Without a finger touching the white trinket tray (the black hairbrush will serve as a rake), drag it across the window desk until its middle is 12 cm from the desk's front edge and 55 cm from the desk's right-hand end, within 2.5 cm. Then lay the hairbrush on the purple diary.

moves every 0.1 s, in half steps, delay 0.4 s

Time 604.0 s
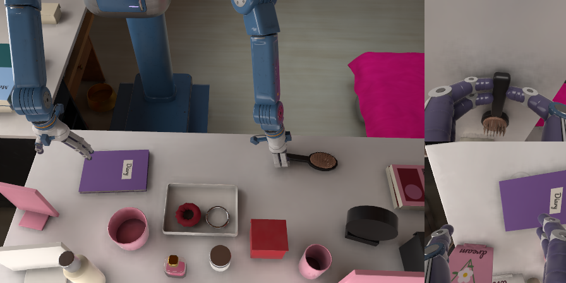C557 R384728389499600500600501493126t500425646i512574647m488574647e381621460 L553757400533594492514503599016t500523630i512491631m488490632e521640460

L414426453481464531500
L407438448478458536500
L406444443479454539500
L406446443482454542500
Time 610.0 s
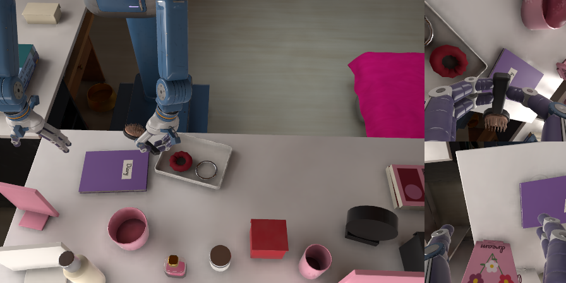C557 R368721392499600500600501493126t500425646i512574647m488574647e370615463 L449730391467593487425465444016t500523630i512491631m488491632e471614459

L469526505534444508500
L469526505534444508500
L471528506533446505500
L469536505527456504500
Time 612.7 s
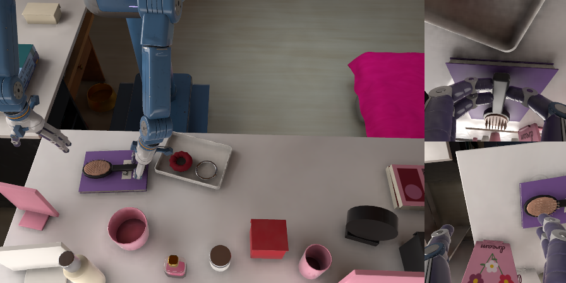C557 R368721391499600500600501493126t500425646i512574647m488574647e370615463 L432753391460592500502501400016t500523630i512491631m488491632e462638449

hold
hold
hold
hold
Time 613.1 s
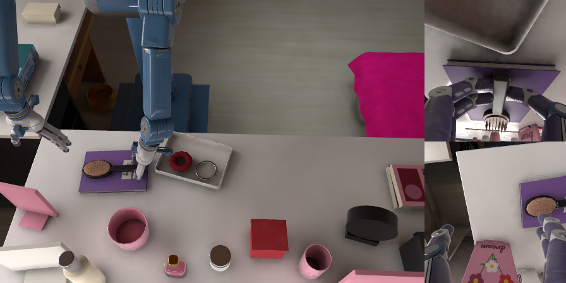C557 R368721392499600500600501493126t500425646i512574647m488574647e370615463 L432754391460591500502501400016t500523630i512491631m488491631e462639449

hold
Lt500486493i500512493m500512492
Lt500496498i500504498m500504498
Lt500501500i500499500m500499500
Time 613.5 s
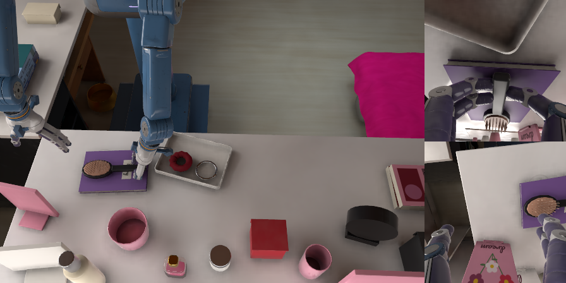C557 R368721392499600500600501493126t500425646i512574647m488574647e370615463 L432754391460592500502501400016t500523630i512491631m488491631e462638449

Lt500503500i500497500m500496500
Lt500505500i500494500m500493500
Lt500511499i500482499m500481499
Lt500508499i500482498m500485499
Lt500500499m500490499
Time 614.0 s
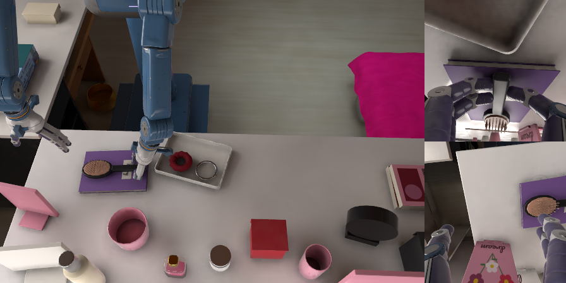C557 R368721392499600500600501493126t500425646i512574647m488574647e370615463 L432754391460592500502501400018t500525630i512489632m488490631e462638449

L499492506t500494500i500496500
L502472505i500501500
L510448507
L530430517i500502500
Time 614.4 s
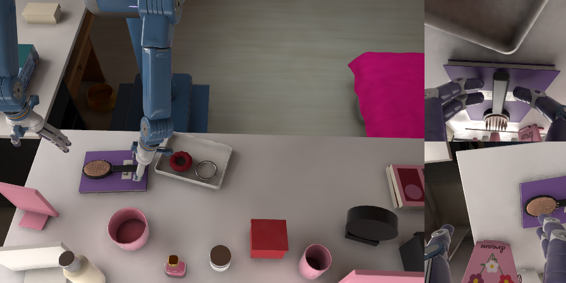C557 R368721392499600500600501493126t500425646i512574647m488574647e370615463 L432754391460592500502501400043t500534629i512473630m488474631e462638449

L551422527
L573424538
R502498505 L585432544
L584440543
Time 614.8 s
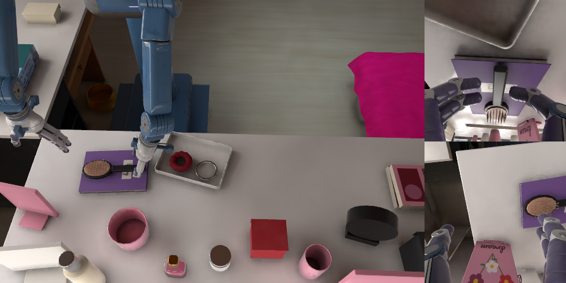C557 R368721392499600500600501493126t500425646i512574647m488574647e370615463 L435746392460592500502501400037t500527630i512473630m488474630e464631451

L577448538
L558460531
L540472522
L519486511
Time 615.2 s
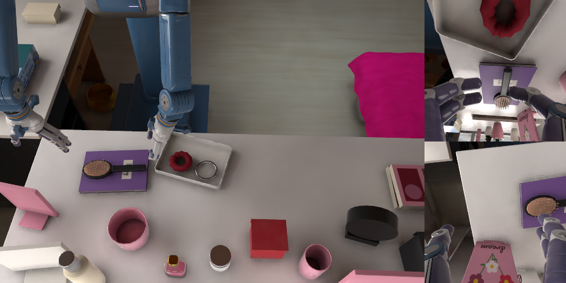C557 R368721392499600500600501493126t500425646i512574647m488574647e370615463 L449733399459591499503500400037t500527630i512474630m488474630e473619456

hold
hold
L501498503
hold
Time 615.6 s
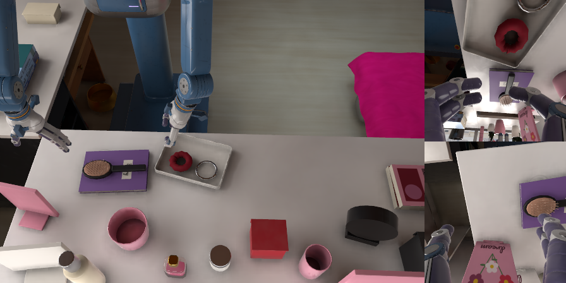C557 R368721392499600500600501493126t500425646i512574647m488574647e370615463 L460726404459591499502501400037t500527630i512474630m488474630e486610462

hold
L500498504498500499500
hold
hold
L501498503
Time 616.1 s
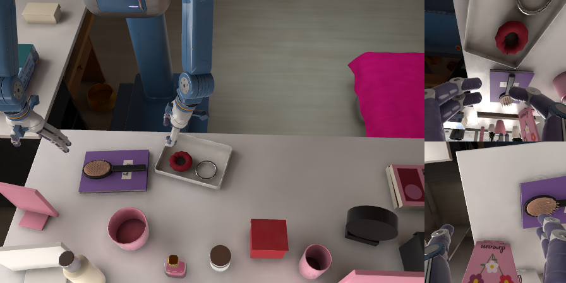C557 R368721392499600500600501493126t500425646i512574647m488574647e370614463 L460726404460591500502501400037t500527630i512474630m488474630e486610462

hold
hold
hold
hold
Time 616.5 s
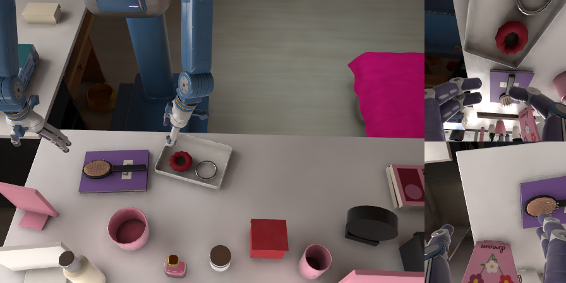C557 R368721392499600500600501493126t500425646i512574647m488574647e370614463 L460726404460592500502501400037t500527630i512474630m488474630e486610463

hold
hold
hold
hold
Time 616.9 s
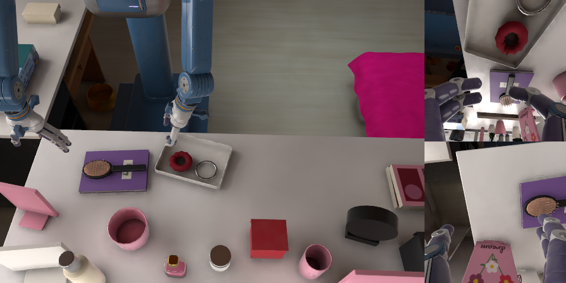C557 R368721392499600500600501493126t500425646i512574647m488574647e370615463 L460726404460592500502500400037t500527630i512474630m488474630e486610463

hold
hold
hold
hold
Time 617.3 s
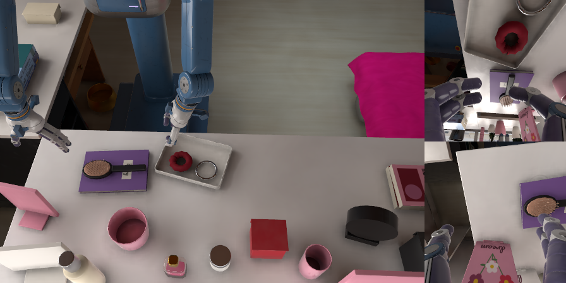C557 R368721392499600500600501493126t500425646i512574647m488574647e370615463 L460726404460592500502500400037t500527630i512474630m488474630e486610463

done
